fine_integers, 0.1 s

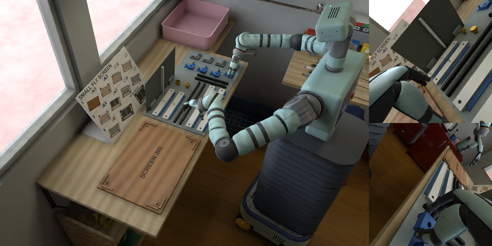R 540 -172 61, 10 1 -99, -8 100 0, 27, tips 13 19 104, 17 58 105, 3 59 105. L 516 253 130, 10 -1 -99, -99 0 -10, 81, tips 13 10 103, 18 -89 104, 3 -90 105. Base. Camera -125 1233 1384, 38 -54 -75, -82 -58 0
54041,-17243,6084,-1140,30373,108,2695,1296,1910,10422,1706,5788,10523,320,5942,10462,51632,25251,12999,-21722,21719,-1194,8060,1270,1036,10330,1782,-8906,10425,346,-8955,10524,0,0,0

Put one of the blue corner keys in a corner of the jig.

51217,-14031,7793,-720,30387,81,1242,1450,3868,9834,1676,4369,10129,349,5330,10271,51597,25258,13012,-21720,21714,-1191,8060,1270,1036,10330,1782,-8906,10425,346,-8955,10524,-1,0,0
